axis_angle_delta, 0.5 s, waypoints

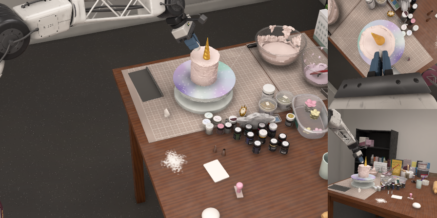R 1019 286 266, 45 -28 -85, -53 -85 0, 6. Camera 478 -1141 1405, 20 69 -70, 96 -29 -1

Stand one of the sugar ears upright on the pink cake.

position: 0.4 -0.2 -3.2; rotation: 0.18 -0.87 0.46 0.1; gripper: 0.6
